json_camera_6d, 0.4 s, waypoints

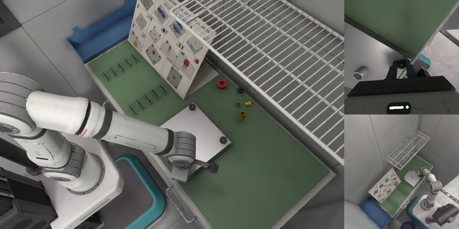R 43 184 812, 9 45 89, -28 87 -41, 22. Base. Camera 868, -9 -45 -89
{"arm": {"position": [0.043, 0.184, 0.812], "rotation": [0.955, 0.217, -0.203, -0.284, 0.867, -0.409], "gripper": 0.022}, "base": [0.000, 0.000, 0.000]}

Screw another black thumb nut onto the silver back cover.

{"arm": {"position": [0.043, 0.184, 0.812], "rotation": [0.533, 0.733, -0.423, -0.842, 0.510, -0.176], "gripper": 0.000}, "base": [0.000, 0.000, 0.000]}
